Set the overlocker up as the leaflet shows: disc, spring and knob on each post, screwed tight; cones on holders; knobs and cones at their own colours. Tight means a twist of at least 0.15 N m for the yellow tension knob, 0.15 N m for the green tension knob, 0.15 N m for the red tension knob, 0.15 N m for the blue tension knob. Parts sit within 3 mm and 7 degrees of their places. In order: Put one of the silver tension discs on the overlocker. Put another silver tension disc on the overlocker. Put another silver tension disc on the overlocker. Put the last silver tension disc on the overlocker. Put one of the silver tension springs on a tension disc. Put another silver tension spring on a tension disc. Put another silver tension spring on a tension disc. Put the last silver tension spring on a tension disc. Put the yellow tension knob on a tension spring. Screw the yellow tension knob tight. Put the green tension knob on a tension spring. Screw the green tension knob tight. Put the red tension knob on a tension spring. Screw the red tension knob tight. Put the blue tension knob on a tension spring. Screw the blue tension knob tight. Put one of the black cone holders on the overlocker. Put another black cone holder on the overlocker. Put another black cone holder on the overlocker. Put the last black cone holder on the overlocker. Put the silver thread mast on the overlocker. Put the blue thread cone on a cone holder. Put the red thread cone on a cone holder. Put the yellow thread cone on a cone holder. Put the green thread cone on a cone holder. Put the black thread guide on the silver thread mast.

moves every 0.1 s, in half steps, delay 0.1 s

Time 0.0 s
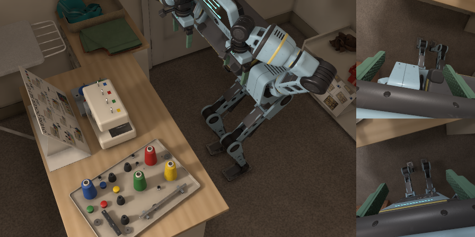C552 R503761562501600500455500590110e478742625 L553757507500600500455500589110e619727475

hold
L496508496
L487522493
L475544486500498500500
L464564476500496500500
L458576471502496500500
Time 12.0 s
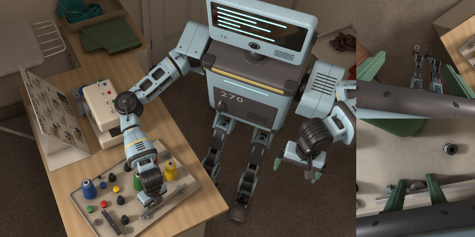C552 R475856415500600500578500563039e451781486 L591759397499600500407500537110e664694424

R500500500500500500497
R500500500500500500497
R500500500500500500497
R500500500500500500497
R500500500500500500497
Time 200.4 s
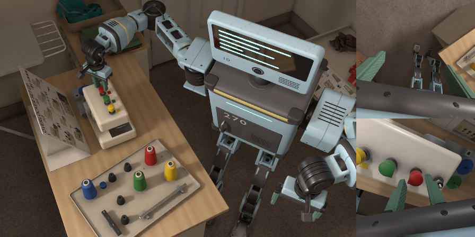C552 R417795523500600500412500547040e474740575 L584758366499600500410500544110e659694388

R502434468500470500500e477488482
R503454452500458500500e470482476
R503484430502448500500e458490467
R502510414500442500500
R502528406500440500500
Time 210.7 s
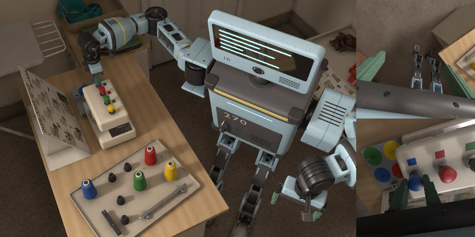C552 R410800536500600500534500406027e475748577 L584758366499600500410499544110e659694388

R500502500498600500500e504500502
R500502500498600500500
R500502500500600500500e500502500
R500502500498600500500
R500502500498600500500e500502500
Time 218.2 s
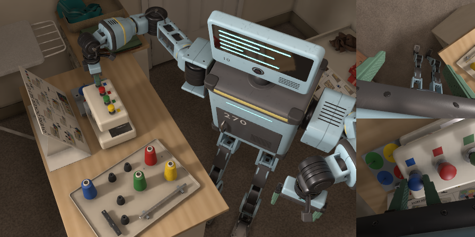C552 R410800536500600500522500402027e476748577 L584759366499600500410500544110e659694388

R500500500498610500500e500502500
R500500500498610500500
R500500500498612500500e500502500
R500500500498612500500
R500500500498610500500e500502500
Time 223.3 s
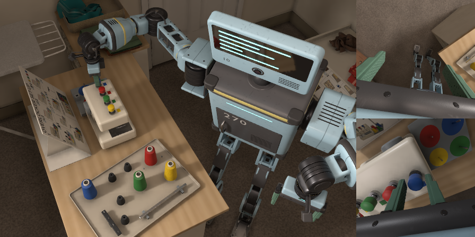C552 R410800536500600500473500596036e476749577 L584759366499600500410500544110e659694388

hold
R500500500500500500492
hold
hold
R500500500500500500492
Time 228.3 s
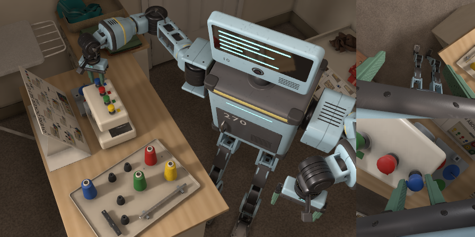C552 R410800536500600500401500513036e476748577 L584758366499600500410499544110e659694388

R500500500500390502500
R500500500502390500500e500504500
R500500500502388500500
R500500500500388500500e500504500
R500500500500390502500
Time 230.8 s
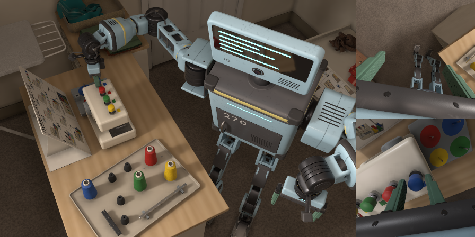C552 R410800536500600499472500596036e476749577 L584759366500600500410500544110e659694388

R500500500500496500500
R500500500500500500492
hold
R500500500500500500492
hold
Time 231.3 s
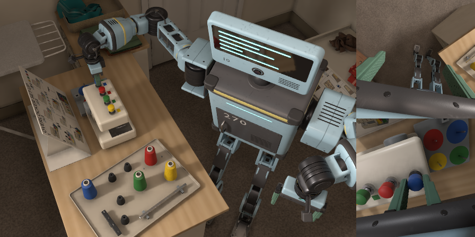C552 R410800536500600500462500593028e476749577 L584759366499600500410500544110e659694388

R500500500500508500500
R500500500500546500492e496506498
R500500500500586500500
R500500500500606500500e500502500
R500500500500612498500
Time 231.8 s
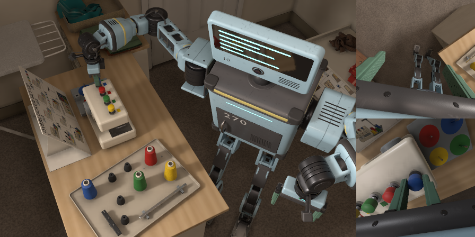C552 R410800536500600500494500600027e476749577 L584758366499600500410499544110e659694388

R500500500500612498500e500502500
R500500500500610500500
R500500500500610500500e500502500
R500500500498610500500
R500500500498612500500e500502500
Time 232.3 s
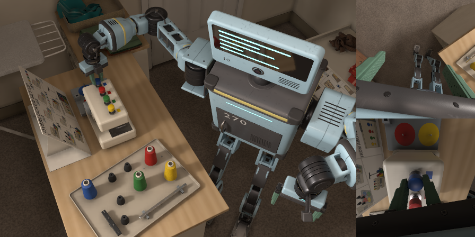C552 R410800536500600500582500557027e476749577 L584759366499600500410500544110e659694388

R500500500498612500500
R500500500498610500500e500500500
R500500500498610498500
R500500500498612498500e500502500
R500500500500612498500
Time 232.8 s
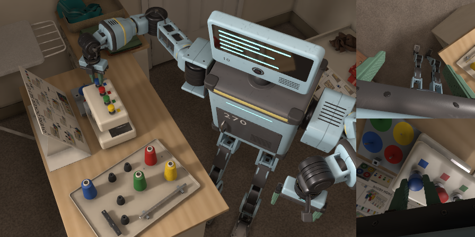C552 R410800536500600500591500459027e476749577 L584759366499600500410500544110e659694388

R500500500500610498500e500502500
R500500500498610498500
R500500500498610498500e500502500
R500500500498612500500
R500500500498612500500e500502500
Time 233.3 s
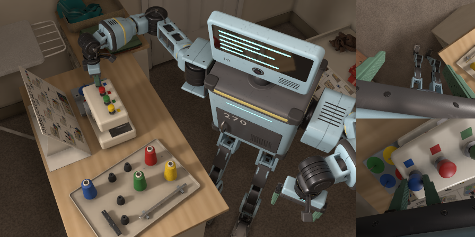C552 R410800536500600500512500401027e476748577 L584759366499600500410500544110e659694388

R500500500498610498500
R500500500498610498500e500502500
R500500500498610500500
R500498500498610500500e500502500
R500498500498612500500
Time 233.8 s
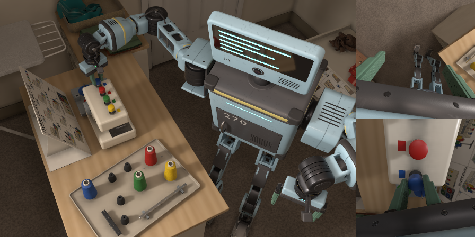C552 R410800536500600500421500438027e476748577 L584759366499600500410500544110e659694388

R500498500500614500500e500500500
R500500500500614498500
R500500500498614498500e500500500
R500500500498606500500
R500500500500568500500
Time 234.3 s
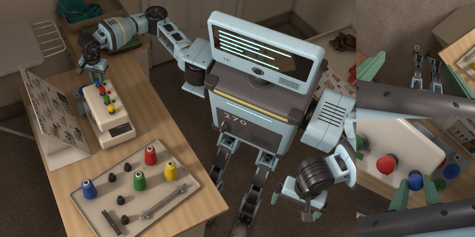C552 R410800536500600499410500544028e476748577 L584759366499600500410500544110e659694388

hold
hold
R500500500500502500500
hold
R500500500500502500515
R500500500500500500509
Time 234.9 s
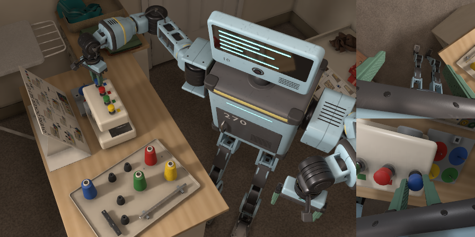C552 R410800536500600500421500561027e476747577 L584759366499600500410500544110e659694388

R500500500500500500500
hold
hold
hold
R500472498e496504498
R500446494500498500512e494500496
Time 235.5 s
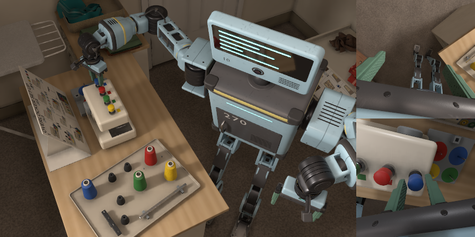C552 R410800536500600500421500561036e476747577 L584759366499600500410500544110e659694388

R498442468500492500500e477494486
R496456436502486498500e460478473
R495478402504474498500e445472460
R500502384506464498500e434488448
R504518375506458498500e430504441
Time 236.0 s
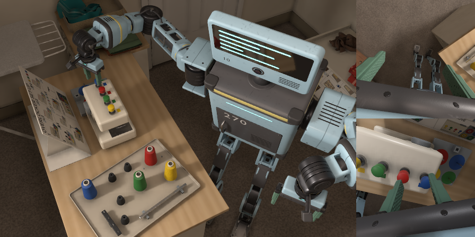C552 R409789523501600501415500552048e468744571 L584759366499600500410500544110e659694388

R508528377504456498500e431510434
R514538381504454500500
R518542383506454500500
R520544384506454500500
R524550386506454500500
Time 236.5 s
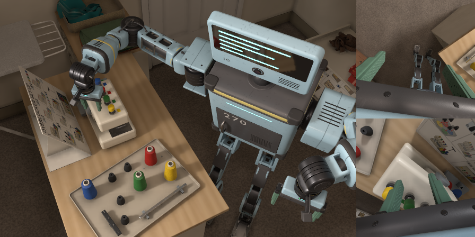C552 R413798487501600508400500509048e447747549 L584759366500600500410500544110e659694388

R527554390506454502500
R531556392504454502500
R533558394504454502500
R535560395504454502500e471526402
R539564397506454502500e479528401
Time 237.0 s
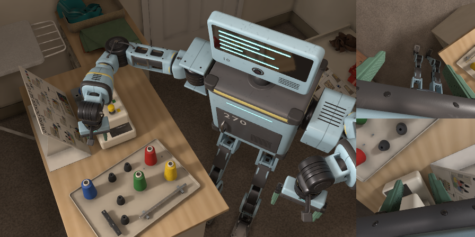C552 R420812461496599512404500471048e438753530 L584759366500600500410500544110e659694388

R539562399504456504500
R545568401504454504500
R548570405504454504500
R546566411502458504500
R545562421502464504500
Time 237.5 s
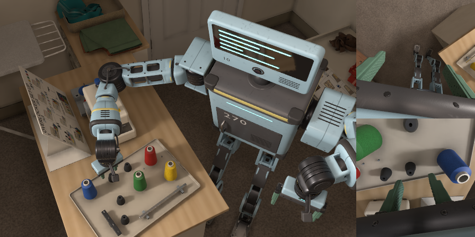C552 R431830434488598514425501433048e435763502 L584759366500600500410500544110e659694388

R538550437502474504500
R529536456500484504500
R515518479
R506506494498498500500
hold
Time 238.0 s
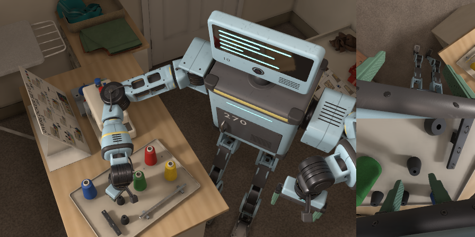C552 R440841419483598512441500419048e439770487 L584759366500600500410500544110e659694388

hold
R498518500
R498538500
R498546502
R500538502e503510492
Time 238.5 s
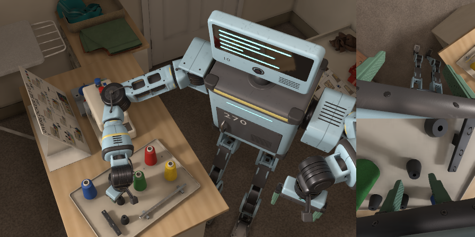C552 R440845419483598512441500419048e439772487 L584759366499600500410499544110e659694388

R500530500
R500520500500500500500
R500512500
hold
R500500500
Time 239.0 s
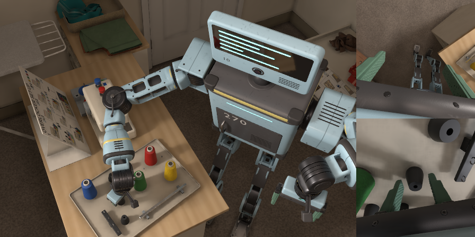C552 R440853419483598512441500419048e440774485 L584759366499600500410499544110e659694388

R500500500500500500494
hold
R500500500500500500494
hold
R500500500500500500494
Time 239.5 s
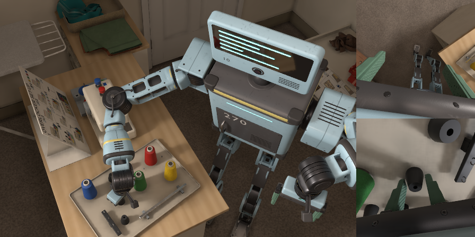C552 R440853419483598512441500419036e440774485 L584759366499600500410499544110e659694388

hold
R500500500500500500494
hold
R500500500500500500494
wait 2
R496470502
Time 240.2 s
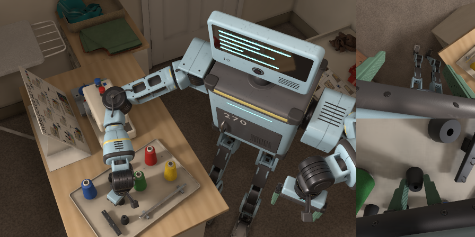C552 R440853419483598512441500419029e440774485 L584759366499600500410500544110e659694388

R491438509
R468418526
R445416548
R426424567
R421438579500498500500
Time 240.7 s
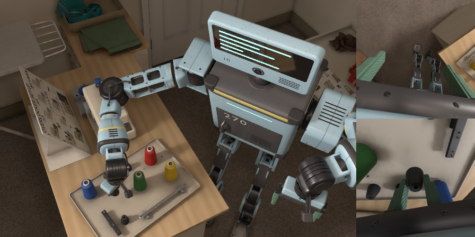C552 R433837425483598512441499419029e437767494 L584759366499600500410499544110e659694388

R420446588
R420452592
R422458597
R427462601
R431464607502498500500
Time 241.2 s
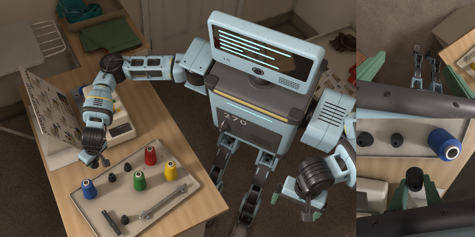C552 R412823448483598511442499419029e436758517 L584759366499600500410499544110e659694388

R435466609
R437466612
R443468614
R448470618
R454472619
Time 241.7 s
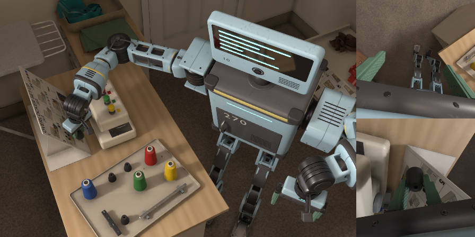C552 R393812481483598512443500418029e443749542 L584759366499600500410499544110e659694388

R456474621500498500500e536482564
R462474623e538490560
R468478624
R472480626
R476484628
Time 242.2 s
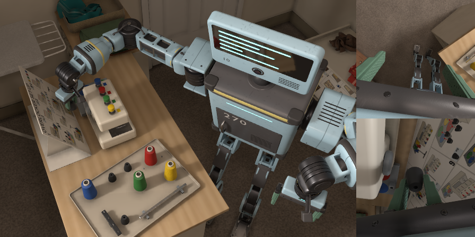C552 R384806511483598511444500417029e451746555 L584759366499600500410499544110e659694388

R483490629e537492542
R489500631502498502500e541496541
R493508631e536498536
R500526626e532500530
R506546616500500500500e528506524
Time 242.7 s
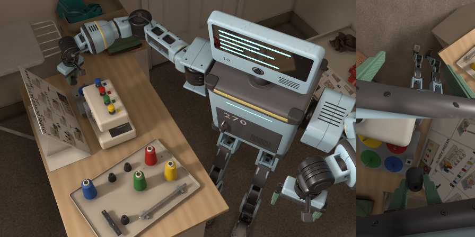C552 R380805549483598512444500417029e463744568 L584759366499600500410499544110e659694388

R508572594e515516515
R506588566
R504580536
R503562514500498500500
R502534504
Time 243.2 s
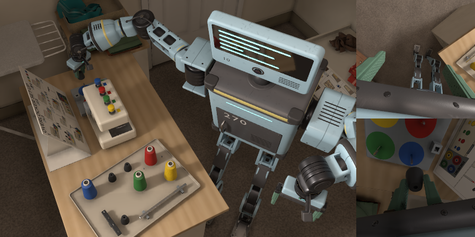C552 R381823568483598512444500417029e465748569 L584758366499600500410499544110e659694388

hold
hold
hold
R500518500
R502534502
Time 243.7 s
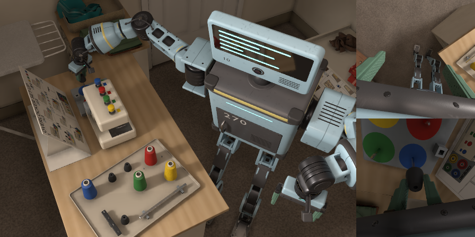C552 R381827569483598512445500416029e464749569 L584759366499600500410499544110e659694388

R502530502
R500516500
R500512498
R500512500
R500508500
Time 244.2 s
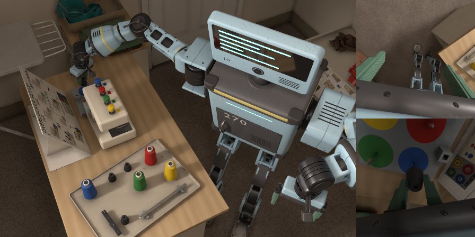C552 R382834569483598512445500416029e462750567 L584759366499600500410500544110e659694388

R500504500
hold
hold
R500518500e498514498
R500538500
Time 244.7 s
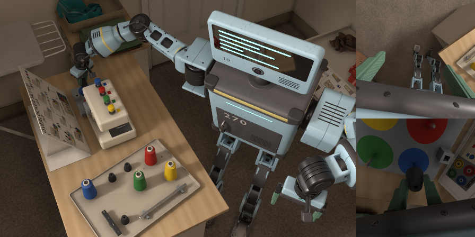C552 R382835569483598512445500416029e462750567 L584759366499600500410499544110e659694388

R498544498
R500538500
R500530500
R500522500
hold
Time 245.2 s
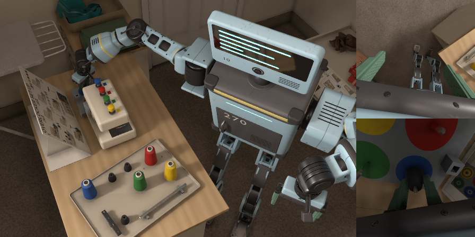C552 R382845569483598512445500416029e459754564 L584759366499600500410499544110e659694388

hold
R500502500
hold
R500502500500500500514
R500502500500500500510
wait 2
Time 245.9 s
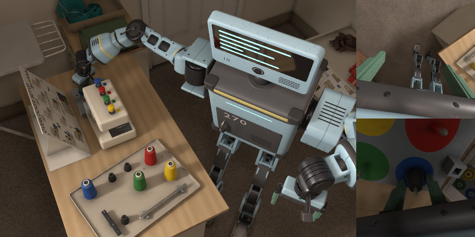C552 R382846569483598512445500416039e459754564 L584759366499600500410500544110e659694388

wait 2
R500472500
R500438500
R502406496e530474528
R503390484500498500509e532472528
R505386462500496500500e528468522
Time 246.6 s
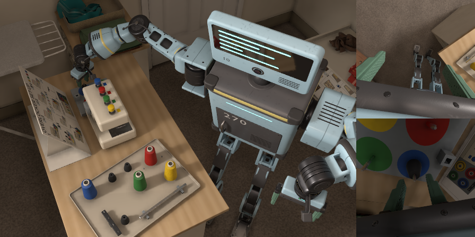C552 R382834568482598511445500416039e462751567 L584759366500600500410500544110e659694388

R508394439500492502500e519468515
R512408417502488502500e511474507
R517422399502484502500e504480502
R521440388502480502500e498486496
R526456382502480504500e489492491
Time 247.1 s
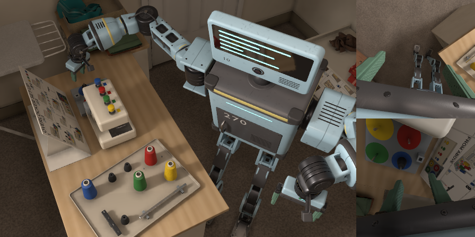C552 R384808550480597511453500412048e467743571 L584758366499600500410500544110e659694388

R530468378500480504500e483498487
R532478378500480504500e477502482
R534488375500478504500e468502472
R536496375502480502500e464508468
R538502377500480504500
